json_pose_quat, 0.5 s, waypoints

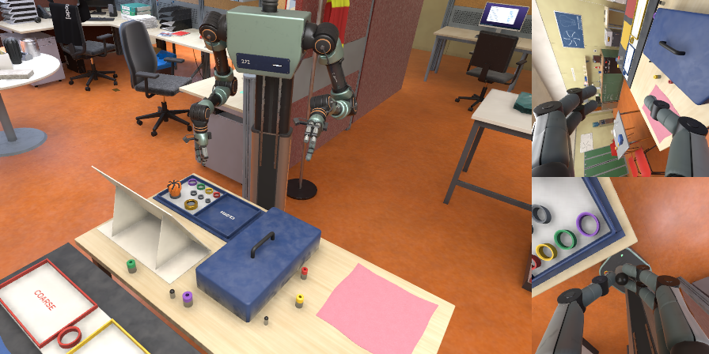R 256 -233 85, 0 1 -100, -73 -68 -1, 7, tips 0 -13 145, 12 11 146, -12 11 147. L 508 279 374, 95 0 -31, -31 0 -95, 66, tips 0 42 145, 12 -41 147, -12 -41 147. Base. Camera 1603 404 966, -81 -20 -55, -27 96 4
{"right": {"position": [0.256, -0.233, 0.085], "rotation": [0.003, -0.916, 0.400, 0.000], "gripper": 0.007, "thumb": [0.000, -0.013, 0.145], "index": [0.012, 0.011, 0.146], "middle": [-0.012, 0.011, 0.147]}, "left": {"position": [0.508, 0.279, 0.374], "rotation": [0.417, -0.573, 0.571, -0.416], "gripper": 0.066, "thumb": [0.000, 0.042, 0.145], "index": [0.012, -0.041, 0.147], "middle": [-0.012, -0.041, 0.147]}, "base": [0.000, 0.000, 0.000]}

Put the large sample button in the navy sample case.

{"right": {"position": [0.258, -0.232, 0.085], "rotation": [0.002, -0.916, 0.400, 0.001], "gripper": 0.000, "thumb": [0.000, -0.001, 0.140], "index": [0.012, 0.003, 0.144], "middle": [-0.012, -0.001, 0.142]}, "left": {"position": [0.511, 0.281, 0.372], "rotation": [0.416, -0.573, 0.572, -0.415]}, "base": [0.129, 0.083, -0.262]}
